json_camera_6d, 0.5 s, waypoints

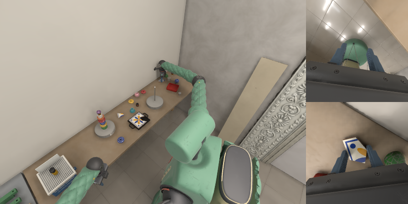R 102 -262 1829, 0 70 71, 5 -71 70, 49. L -310 487 987, 1 70 71, 24 -69 68, 52. Base. Camera 1139, -1 -70 -71
{"right": {"position": [0.102, -0.262, 1.829], "rotation": [-0.999, -0.033, 0.038, 0.050, -0.713, 0.699], "gripper": 0.049}, "left": {"position": [-0.310, 0.487, 0.987], "rotation": [-0.970, -0.169, 0.174, 0.242, -0.694, 0.678], "gripper": 0.052}, "base": [0.000, 0.000, 0.000]}

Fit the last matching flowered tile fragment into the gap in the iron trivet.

{"right": {"position": [0.097, -0.277, 1.806], "rotation": [-1.000, -0.016, 0.024, 0.028, -0.711, 0.703], "gripper": 0.043}, "left": {"position": [-0.311, 0.487, 0.988], "rotation": [-0.970, -0.169, 0.173, 0.242, -0.694, 0.678], "gripper": 0.052}, "base": [0.000, 0.000, 0.000]}
